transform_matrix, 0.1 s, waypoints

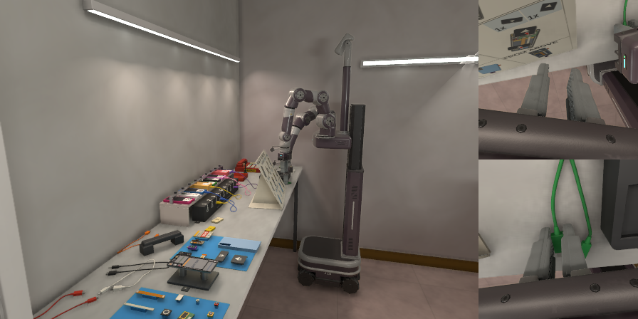R 312 227 812, 0 0 -100, 7 -100 0, 14. L 305 352 931, 1 0 -100, -37 -93 0, 25. Base. Camera -17 2319 1408, 30 -93 -20, -95 -30 -1
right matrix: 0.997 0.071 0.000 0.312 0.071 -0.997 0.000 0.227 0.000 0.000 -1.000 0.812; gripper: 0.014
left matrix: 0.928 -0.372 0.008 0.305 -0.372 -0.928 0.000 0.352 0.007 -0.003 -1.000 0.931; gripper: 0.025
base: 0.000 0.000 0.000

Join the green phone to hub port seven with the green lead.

right matrix: 0.997 0.071 0.000 0.312 0.071 -0.997 0.000 0.226 0.000 0.000 -1.000 0.819; gripper: 0.000
left matrix: 0.928 -0.372 0.007 0.305 -0.372 -0.928 0.000 0.352 0.007 -0.003 -1.000 0.931
base: 0.000 -0.001 0.000
